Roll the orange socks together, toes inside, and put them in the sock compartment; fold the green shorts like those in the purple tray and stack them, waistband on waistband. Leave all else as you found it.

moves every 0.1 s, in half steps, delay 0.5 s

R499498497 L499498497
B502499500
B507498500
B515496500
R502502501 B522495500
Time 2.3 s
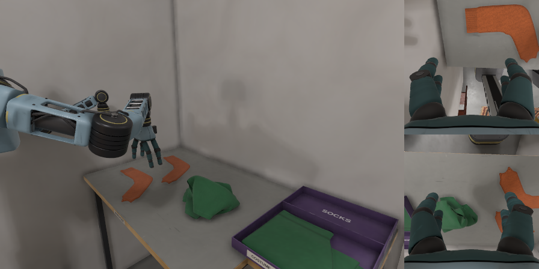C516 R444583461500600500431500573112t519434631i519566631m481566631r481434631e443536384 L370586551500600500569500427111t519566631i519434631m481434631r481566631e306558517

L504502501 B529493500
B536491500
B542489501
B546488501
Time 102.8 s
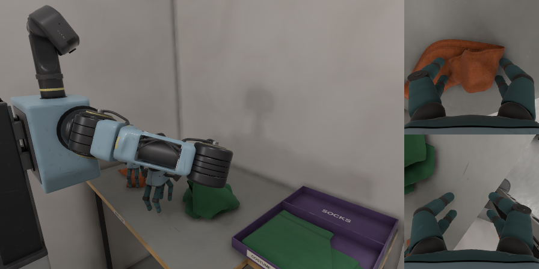C516 R459614434500600500463500407059t519462631i519537631m481537631r481463631e503552371 L411638526500600507499507400094t519556632i519446632m481445632r481554632e335575517

hold
L499500497t500498500i500501500m500502500r500499500
L500500496498500499500t500497501i500505501m500505501r500495501
L499500493t500497500i500503500m500503500r500496500
L499498493497500501500t500497500i500506501m500505501r500494501
L499498493t500491501i500515502m500514502r500486502
L500498494t500484501i500525501m500525501r500476501
L500500494498500499500t500484500i500524499m500524499r500476499
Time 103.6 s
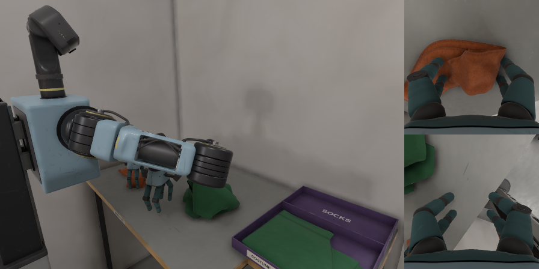C516 R459614434500600500463500407059t519462631i519537631m481537631r481463631e503552371 L411639526500600507499507400098t519557631i519443631m481443631r481557631e335575517

L500500494t500487499i500519497m500519497r500480497
L499500493t500482496i500519494m500519494r500481494
L499500493
L499500493t500495499i500502499m500502499r500498499
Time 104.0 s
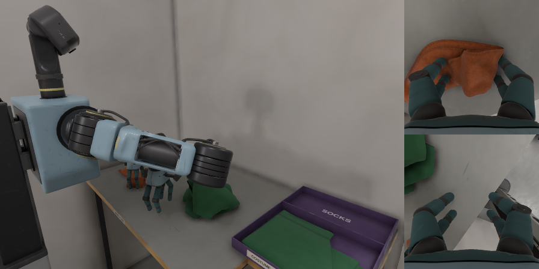C516 R459614434500600500463500407059t519462631i519537631m481537631r481463631e503552371 L411639525500600506499506400086t519552632i519450632m481449633r481550632e335575517

L499500493t500503501i500492502m500493502r500507502
L499500493t500519502i500475503m500476503r500525503
L499500493t500506501i500489502m500490502r500511502
L499500493t500511500i500484500m500485500r500515500
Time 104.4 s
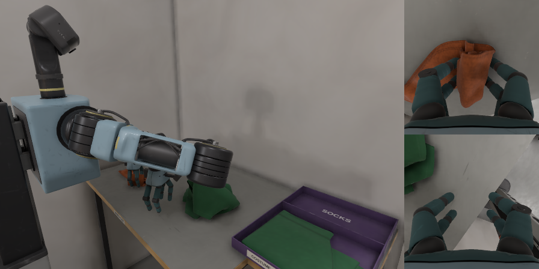C516 R459614434500600500463500407059t519462631i519537631m481537631r481463631e503552371 L411639524500600505499505400040t519532631i519476631m481475631r481524631e335575516

L499500493t500503500i500494500m500494500r500506500
Lt500504500i500494500m500494500
L500498494r500502500
L500498496
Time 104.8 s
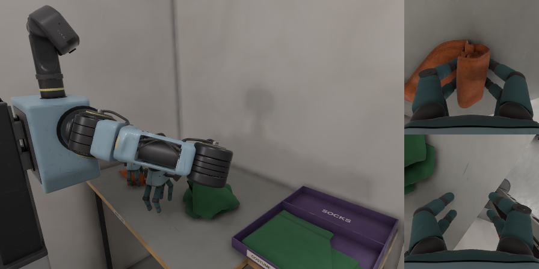C516 R459614434500600500463500407059t519462631i519537631m481537631r481463631e503552371 L411639523500600505499505400042t519531631i519473631m481473631r481527631e335575516

hold
hold
hold
hold
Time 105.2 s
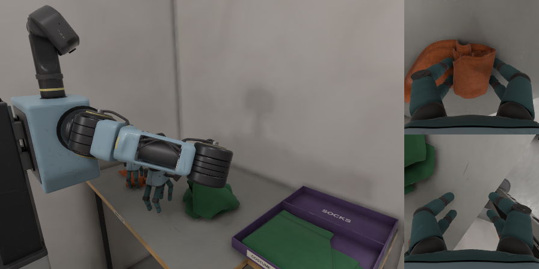C516 R459614434500600500463500407059t519462631i519537631m481537631r481463631e503552371 L411639523500600505499505400063t519540631i519461631m481461631r481540631e335575516

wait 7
L498500499497500501500t500498500i500504500m500503500r500496500
L499500502t500491499i500513499m500513499r500487499
L499498504496500500500t500485498i500523496m500522496r500478496
L499498504t500482497i500526494m500526494r500475494
L498498506496500500500t500485497i500520495m500520495r500480495
L500498506t500491499i500510498m500510498r500490498
L500498506496500500500t500499501i500499501m500500501r500500501
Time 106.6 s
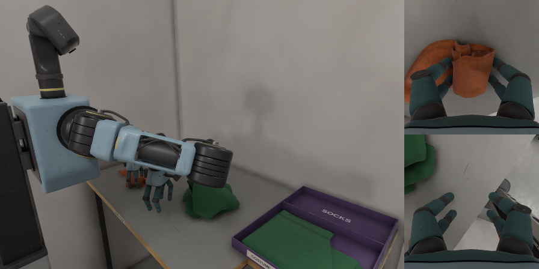C516 R459614434500600500463500407059t519462631i519537631m481537631r481463631e503552371 L411639522500600505499505400064t519540631i519460631m481460631r481540631e335575516

L500498504t500506502i500490503m500492503r500508503
L499498504496500500500t500510502i500485504m500487503r500513503
L498496506494500500500t500506502i500489503r500510503
L500496506492500499500i500494502m500494502
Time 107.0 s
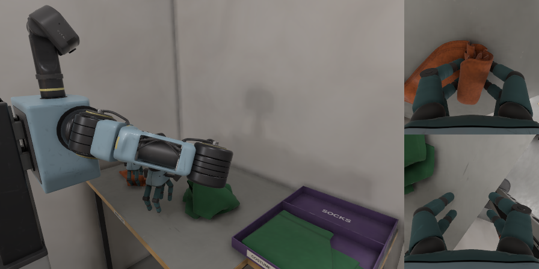C516 R459614434500600500463500407059t519462631i519537631m481537631r481463631e503552371 L411639523500600503499503400020t519521629i519485627m481484627r481516627e335575516

L500496506492500499500i500499501m500499501r500501501
L500498506494500500500t500494498i500509498m500510498r500490498
L498498506493500501500t500488497i500519495m500519495r500481495
L498498506493500501500t500484495i500524491m500524491r500475491
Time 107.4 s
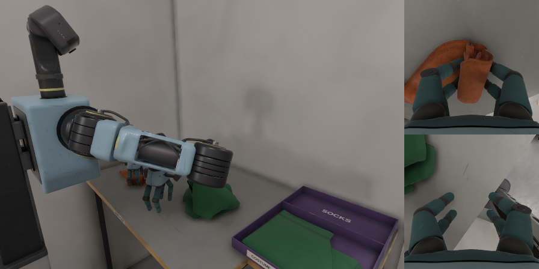C516 R459614434500600500463500407059t519462631i519537631m481537631r481463631e503552371 L411639524500600500499500400029t519525630i519479629m481479630r481522630e336575517

L500496506491500501500t500486496i500520493m500520493r500480492
L500496506492500499500r500485494
L500496506490500498500i500512496
L500496506489500500500t500491498i500513495m500515495r500484494
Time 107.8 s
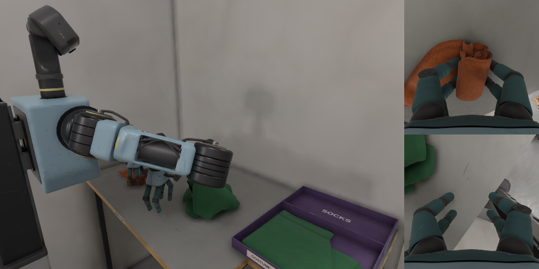C516 R459614434500600500463500407059t519462631i519537631m481537631r481463631e503552371 L411638525500600496499496400035t519526631i519475631m481475631r481525631e336575517

L500496506487500499500t500490497i500514494m500515494r500483493
L500496506487500501500t500489497m500516494r500482493
L500496506487500501500t500489496i500515494m500516493r500481492
L498496506487500501500
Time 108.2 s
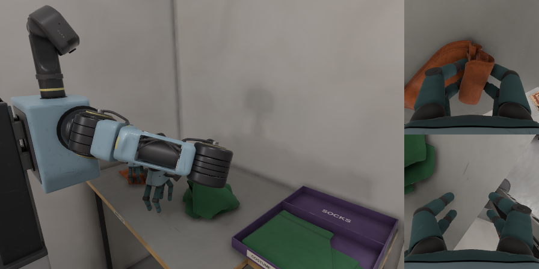C516 R459614434500600500463500407059t519462631i519537631m481537631r481463631e503552371 L411638526499600491499491400010t519516628i519489627m481488628r481514628e337575517

L498496506487500499500t500489496m500517493
L498496506487500499500i500516493r500480491
L500496504487500499500
Lt500488495m500517492
